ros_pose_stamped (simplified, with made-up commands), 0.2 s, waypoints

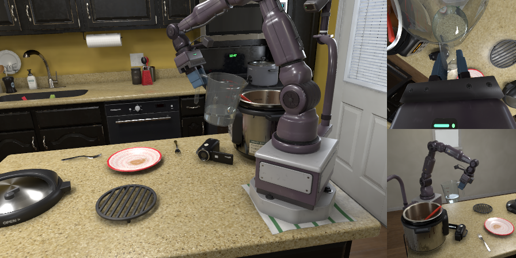R 328 -8 1239, -46 -5 -89, -10 100 0, 22. Camera -214 749 1420, 57 -75 -35, -80 -59 -4
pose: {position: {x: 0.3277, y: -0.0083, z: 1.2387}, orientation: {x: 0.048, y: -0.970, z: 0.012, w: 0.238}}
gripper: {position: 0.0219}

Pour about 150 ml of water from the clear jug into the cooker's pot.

pose: {position: {x: 0.3202, y: -0.0352, z: 1.2818}, orientation: {x: 0.145, y: -0.962, z: 0.033, w: 0.228}}
gripper: {position: 0.0003}
